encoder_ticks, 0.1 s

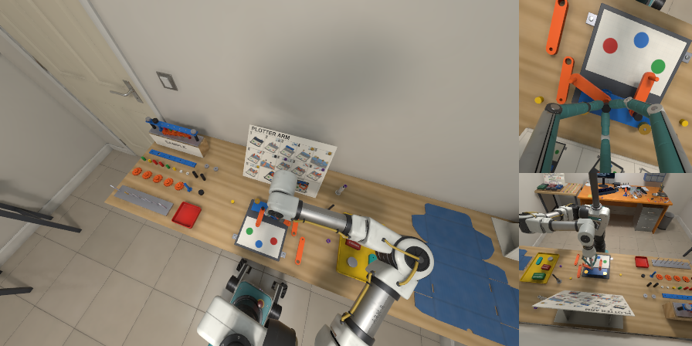R joints 118 18 -84 118 107 -92 12, 485 75 897, 0 0 -100, 3 100 0, 10, tips 0 -10 199, 10 7 199, -11 6 199. Torso joints 181. Base. Camera 239 27 1680, 44 24 -87, 47 -88 0
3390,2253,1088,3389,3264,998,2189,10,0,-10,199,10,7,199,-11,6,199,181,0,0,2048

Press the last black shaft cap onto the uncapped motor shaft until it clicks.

3387,2254,1085,3390,3260,1000,2188,0,0,2,195,-8,-2,192,8,-4,191,181,0,0,2048
